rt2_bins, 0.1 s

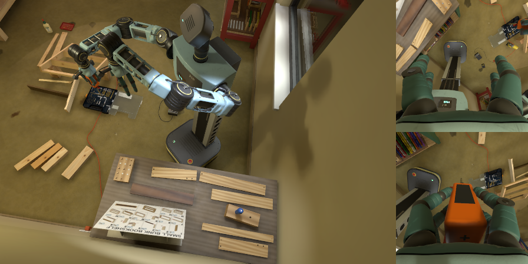R 473 -437 301, 0 -2 -100, 34 -94 2, 34, tips 19 -23 130, 19 27 131, -19 25 131, -19 -25 131. L 392 -128 568, 0 0 -100, 0 -100 0, 112, tips 19 66 131, 19 -66 131, -19 -66 131, -19 66 131. Base. Camera 577 520 1441, -31 -27 -91, -78 63 8

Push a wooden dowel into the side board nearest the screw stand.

0 128 128 124 128 128 128 212 128 128 128 128 128 128 128 128 128 128 128 128 128 128 123 128 128 128 0 128 128 128 128 128 128 128 128 128 128 128 128 128 128 128
